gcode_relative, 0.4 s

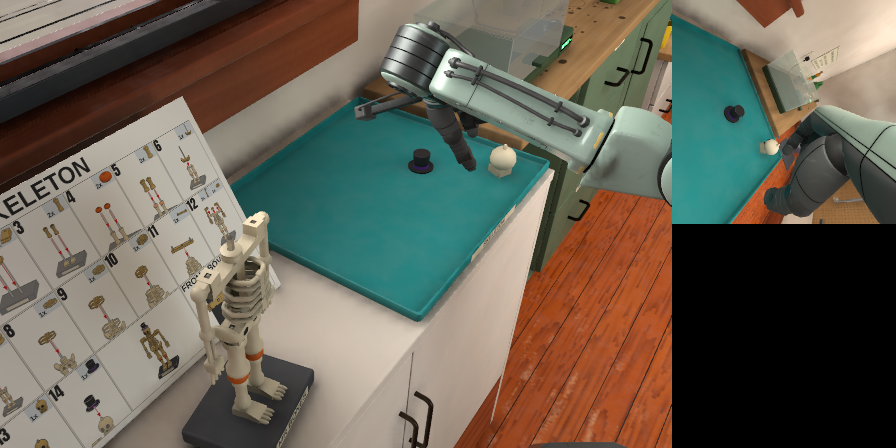R 423 -148 143, -37 -25 -90, 31 -94 13, 36, tips 19 18 149, 20 94 150, 8 52 89, -13 48 80. Camera 165 718 694, 38 -68 -63, -87 -49 0

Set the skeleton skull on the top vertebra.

G91 G1 X-1.6 Y-24.6 Z-5.5 A1.9 B-9.5 C-13.8 S36.3
